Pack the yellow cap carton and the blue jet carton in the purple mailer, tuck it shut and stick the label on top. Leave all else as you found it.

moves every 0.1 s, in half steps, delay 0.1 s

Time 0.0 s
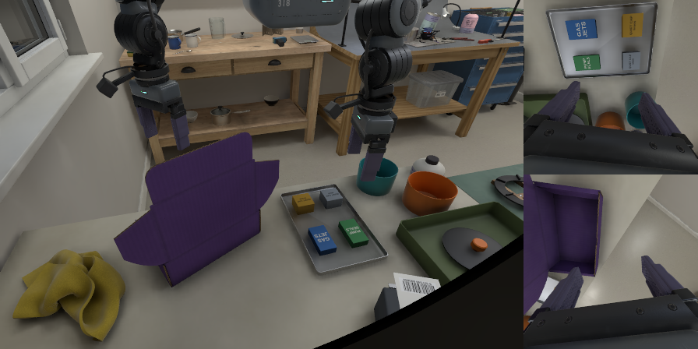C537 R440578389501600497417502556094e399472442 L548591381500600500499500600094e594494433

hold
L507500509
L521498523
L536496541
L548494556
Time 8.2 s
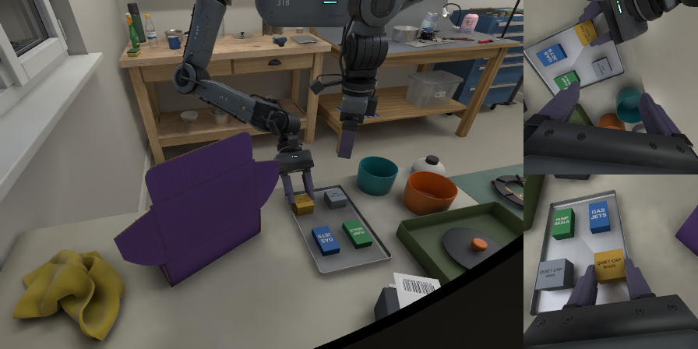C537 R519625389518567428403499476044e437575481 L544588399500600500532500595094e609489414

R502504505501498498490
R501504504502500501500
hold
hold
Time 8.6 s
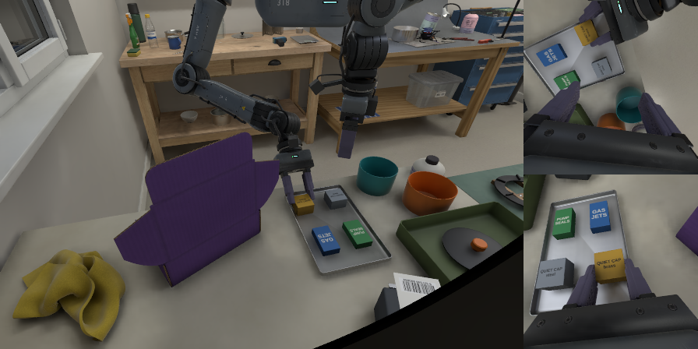C537 R519625389518567428403500475044e437575481 L544588399500600500532500595094e609489414

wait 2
R501478504
R497452503
R477428498500506500500e482492504
R455418494500512500500
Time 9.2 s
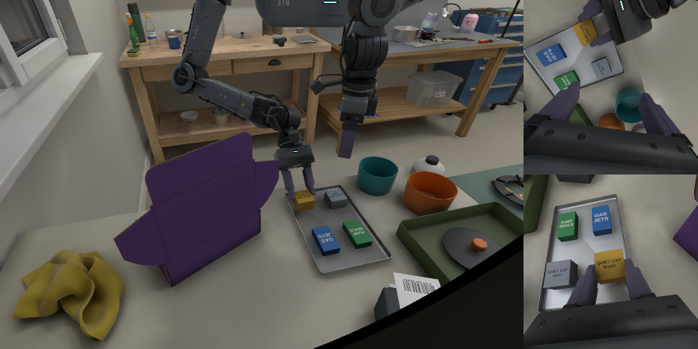C537 R519620389518567428403500475044e436574481 L544588399500600500532500595094e609489414

R429432495500518500500
R410448490500522500500
R400460489500526500500
R399466484500530500500e467486515
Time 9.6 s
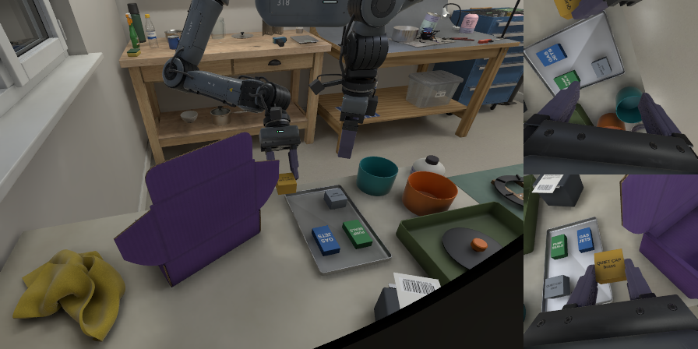C537 R507606388511567427401500485044e428571484 L544588399500600500532500595094e609489414

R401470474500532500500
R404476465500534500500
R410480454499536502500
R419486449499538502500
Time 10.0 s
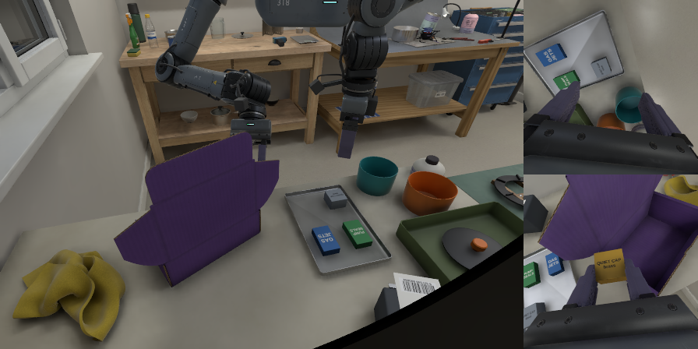C537 R482598383492567426401500511044e422568485 L544588399500600500532500595094e609489414

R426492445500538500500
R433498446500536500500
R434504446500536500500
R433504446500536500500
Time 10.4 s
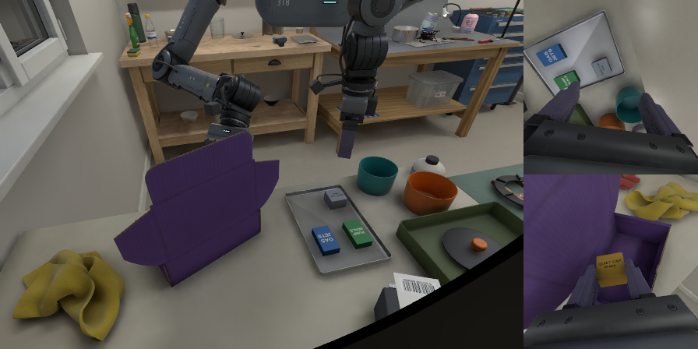C537 R466597371472567432408500539044e423565476 L544588399500600500532500595094e609489414

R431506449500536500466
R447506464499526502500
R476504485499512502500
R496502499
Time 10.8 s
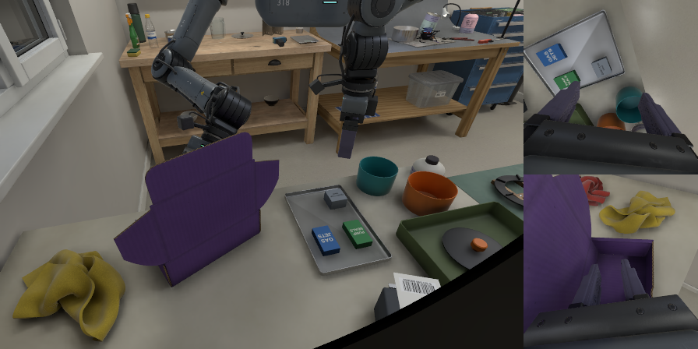C537 R452598361455567441420500560033e427562467 L544588399500600500532500595094e609489414

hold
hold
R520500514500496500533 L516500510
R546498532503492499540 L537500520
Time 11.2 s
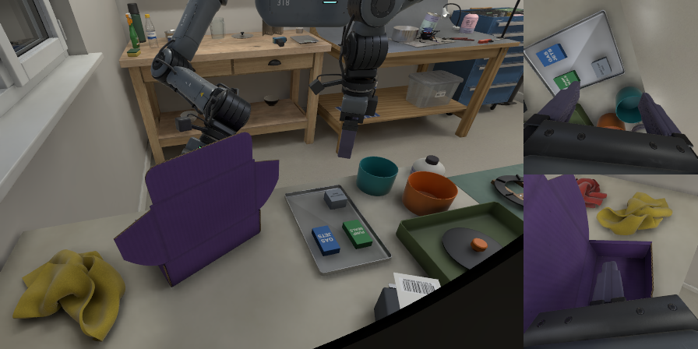C537 R451598360454567441421500561000e427562467 L544588399500600500532500595094e609489414

R568498548504488499540 L557500531
R580498555504484499540 L569500538
R585498559503484499540 L576500543
R581498557503486499540 L572500541
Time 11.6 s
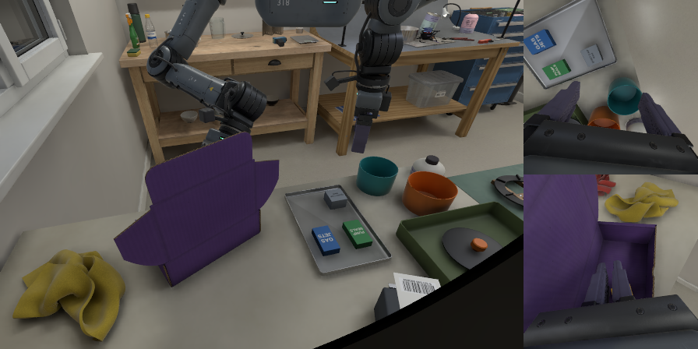C537 R462598368459568439417499555012e424560466 L553588404500600500532500595094e621489418

R549498535503492499531 L542500524
R515500512 L512502507
hold
R500500500 L500500500
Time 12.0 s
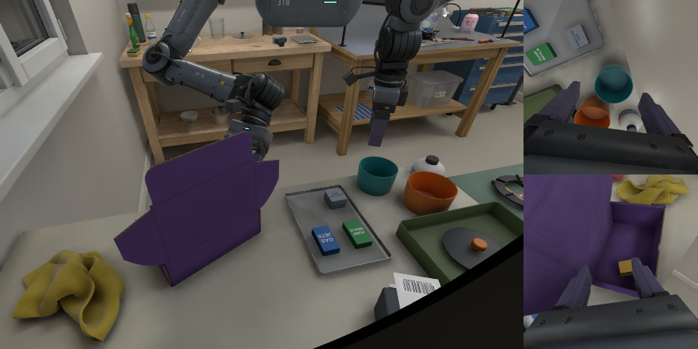C537 R476597378465569437412499548064e423557464 L565588411500600500532500595094e631489422

hold
hold
R515486512502496501500 L498496493497492503500
R533472525502494501500 L495494483495482507500
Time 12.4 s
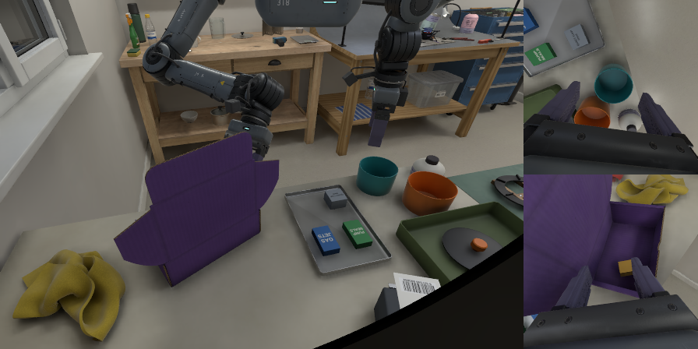C537 R476597378465569437412499548064e423557464 L565588411500600500532500595094e631489422

R550456538500492500500 L496492477492474510500
R560446545502490501500e502472465 L493490472490470511500
R564444551504490499500e511476464 L491488471490468511500
R566444552503490499497e519480464 L492488469489466513500
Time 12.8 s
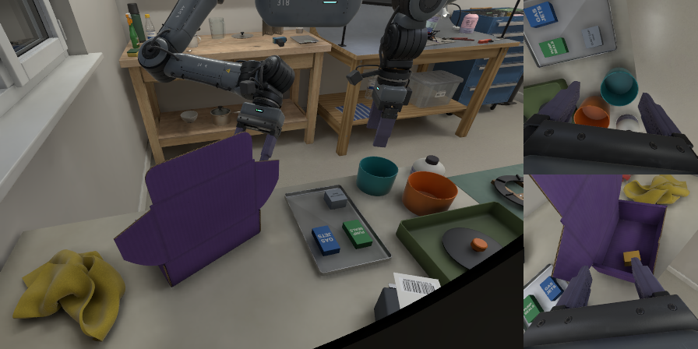C537 R486588386468570436410498543064e423553459 L564586406494600494514507599094e635490424

R566442552503488499497e525484467 L494488470489466513500
R569444549504488499500 L494488470491468514500
R575450534504484499500 L494486470491468514500
R580462514505476498500 L495488468490466511500
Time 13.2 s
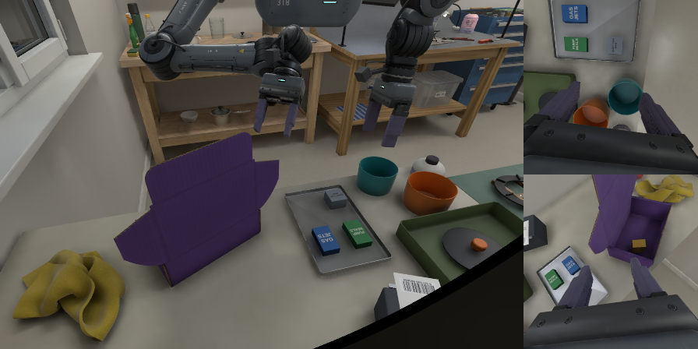C537 R500576397474571435406498534061e428549451 L562584400487598484488515598094e638491426

R576486483507472498500 L494488470490466511500e503496503
R564512453507470498497 L494488470489468513500
R546538434507470498500 L496486469489468513500
R527556427504474499500 L494488470489468513500
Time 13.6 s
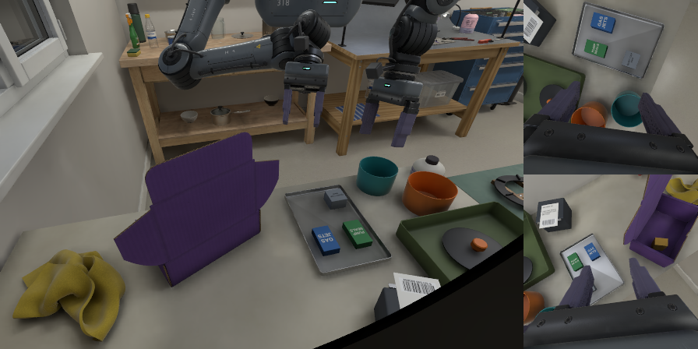C537 R516572394488575435401498515058e440557451 L561581393484595472462520590094e640491428

R517566425503478499500 L494488470489466513500
R516570427503480499500 L496486469489466513500
R518578434503480499500e568548559 L496486469490468511500
R519582441503480499497e556528540 L496486471490468511500
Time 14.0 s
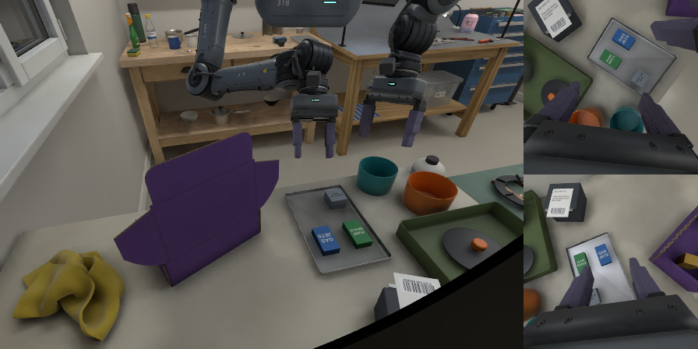C537 R522586378500578437400498497058e455572464 L560578386483590461438522576094e640492428

R520584446503480499500e539512516 L494488470489468513500
R523584449503480497500e527500495 L496488469489466513500
R522582457503484497500e522494487 L496486471490466511500
R516576463501488498500e521492484 L496486471490468511500
